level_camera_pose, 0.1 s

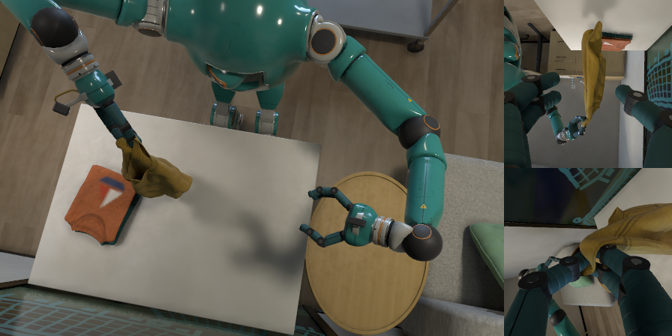R -248 695 204, 43 57 -70, -51 79 33, 0, tips 0 -6 145, 12 3 148, -12 1 147. L 129 823 73, -81 51 29, -33 1 -94, 60, tips 0 39 145, 12 -38 146, -12 -38 146. Base. Camera 1179, -1 98 21, 100 1 0
R438674301543557430449579533000t500500500i500500500m500500500 L532706268419551529467501406060t500500500i500500500m500500500 B500500500

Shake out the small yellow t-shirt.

R437674303545554429439577521001t500530479i500472483m500474484 L532706268419551529467501406061
